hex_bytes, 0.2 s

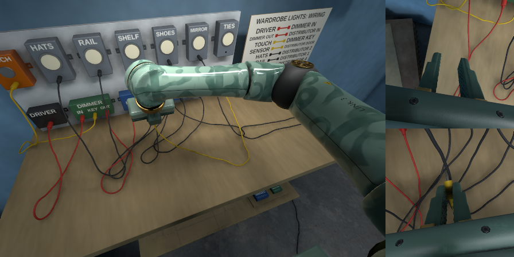R -123 363 402, -17 87 46, 94 1 33, 10. L -447 267 214, -19 85 48, 94 1 35, 27. Base. Head -20 45. Camera 470, 0 71 71, 100 0 0

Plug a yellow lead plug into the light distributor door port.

9D1800995800800800FFB800800800800800800C24800800800800800
